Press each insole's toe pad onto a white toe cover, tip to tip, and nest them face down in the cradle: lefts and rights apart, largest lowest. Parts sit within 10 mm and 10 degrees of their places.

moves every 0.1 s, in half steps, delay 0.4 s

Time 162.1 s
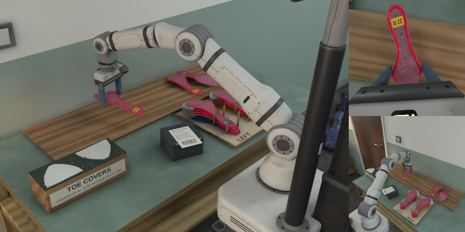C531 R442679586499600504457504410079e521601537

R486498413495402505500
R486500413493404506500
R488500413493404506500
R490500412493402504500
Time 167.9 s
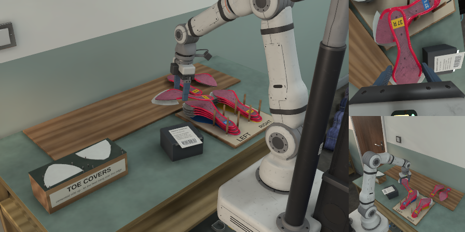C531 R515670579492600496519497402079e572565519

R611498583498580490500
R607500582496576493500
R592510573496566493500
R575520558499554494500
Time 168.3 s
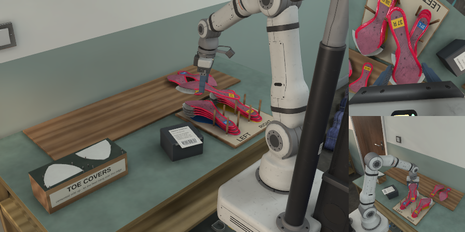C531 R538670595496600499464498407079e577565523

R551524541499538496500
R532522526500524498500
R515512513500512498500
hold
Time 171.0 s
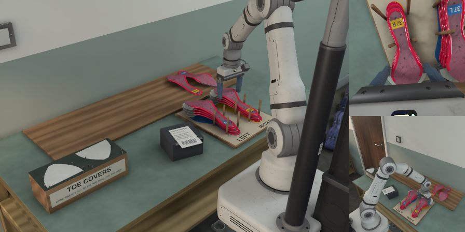C531 R561690614501600498418499443092e579573544

R430496569504502499500
R413500585506502501500
R405500595506502501500
R400500600506502501500
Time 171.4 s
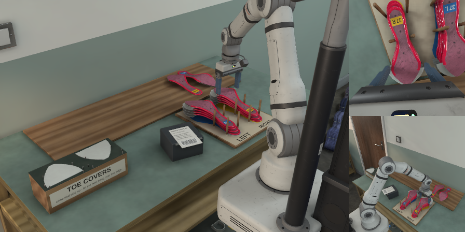C531 R557685618500600499418500442094e577574545

R398500600506502501500
R398502600509500502500
R404504597509500502500
R413516585507502503500
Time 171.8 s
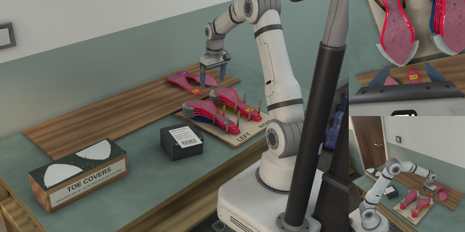C531 R542685633500600502418501443095e570581554

R429528572506502501500
R449532551
R470526531504500501500
R487514515
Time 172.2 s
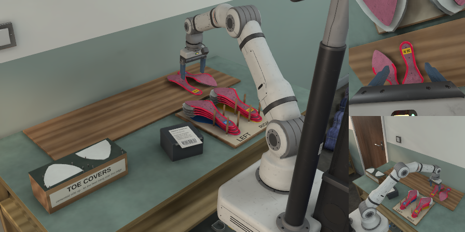C531 R522685653500600506417503444095e559598568

hold
hold
hold
R500522500498500500500
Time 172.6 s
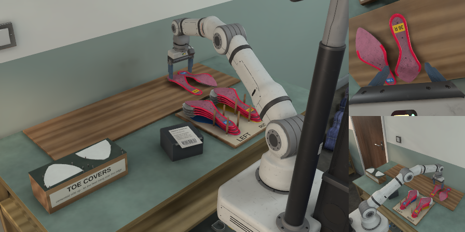C531 R510691664500600509417505445095e552615576

R498542500
R498542502
R498518500500500502500
R500504500
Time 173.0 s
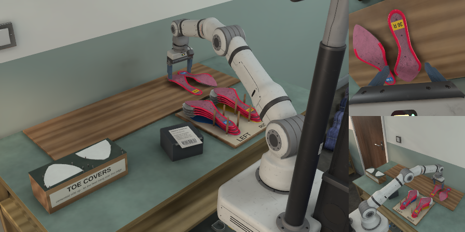C531 R510691664499600510417505445095e551616577

hold
R500500500
R500498500500500500480
hold
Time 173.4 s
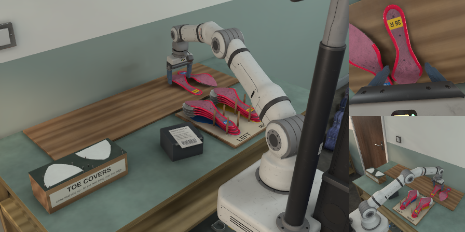C531 R509698665498600509417504445095e551619578

hold
hold
hold
hold
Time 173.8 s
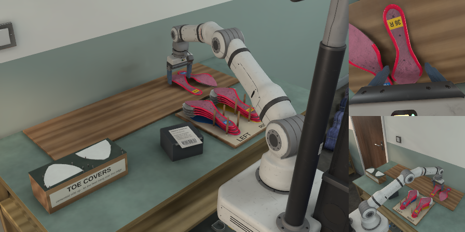C531 R509698665498600509417504445093e551619578

hold
hold
R500502498
hold
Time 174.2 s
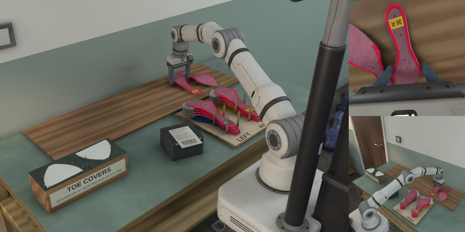C531 R509698665498600509417504445077e551619578

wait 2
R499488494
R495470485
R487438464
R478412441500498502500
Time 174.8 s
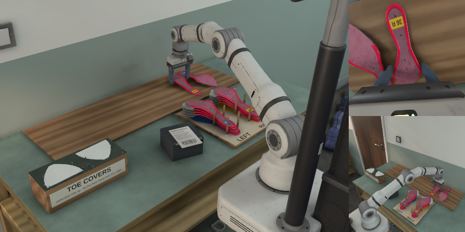C531 R509698665498600509417504445076e551619578

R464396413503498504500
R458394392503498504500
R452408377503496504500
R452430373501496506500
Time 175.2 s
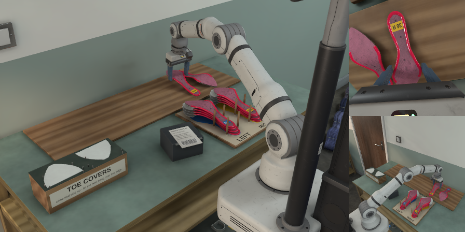C531 R508690660498600509417504445077e551614575

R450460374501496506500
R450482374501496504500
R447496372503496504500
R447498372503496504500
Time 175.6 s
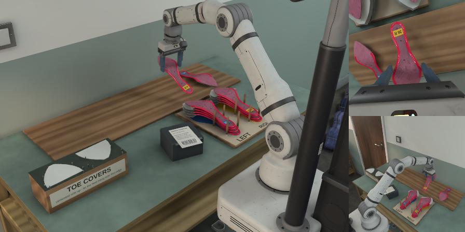C531 R499671638495599512418503443076e552592558

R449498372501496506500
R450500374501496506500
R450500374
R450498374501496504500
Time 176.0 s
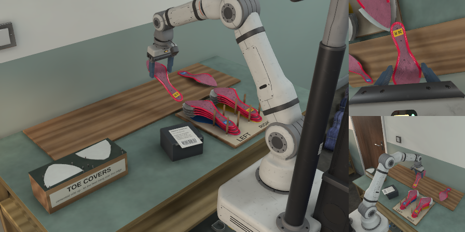C531 R487667609491599514419501441076e552577537

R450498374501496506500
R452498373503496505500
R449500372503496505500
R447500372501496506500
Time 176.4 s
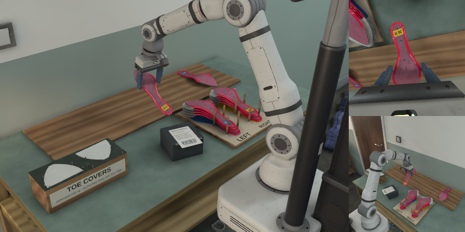C531 R477667583488598515421500439075e553572524

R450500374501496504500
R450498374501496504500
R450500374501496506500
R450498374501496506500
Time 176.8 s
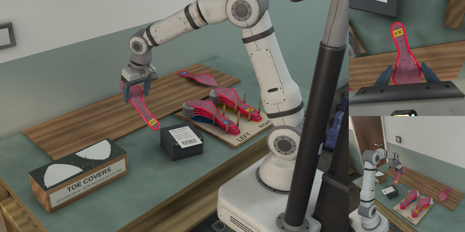C531 R468667560484597517422499437076e553569515

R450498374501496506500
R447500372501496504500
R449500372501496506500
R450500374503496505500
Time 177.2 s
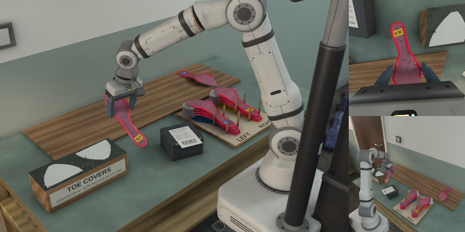C531 R456667532480596518424497435076e550569504

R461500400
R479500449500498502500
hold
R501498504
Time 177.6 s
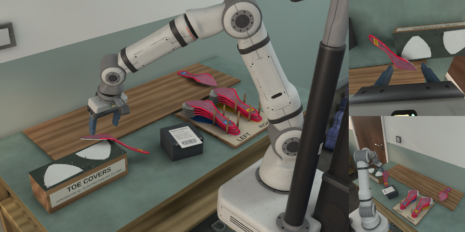C531 R446667506477595520426496433075e544571495

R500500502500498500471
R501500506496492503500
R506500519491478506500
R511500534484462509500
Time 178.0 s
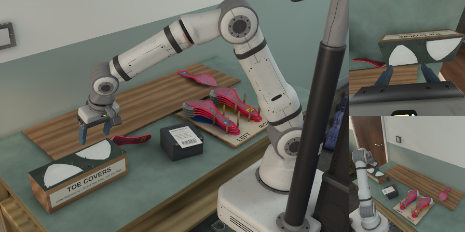C531 R444667499476595520427495432075e542572493

R514500546480450510500
R516498550475446509500
R516498548475446507500
R518500549473442506500
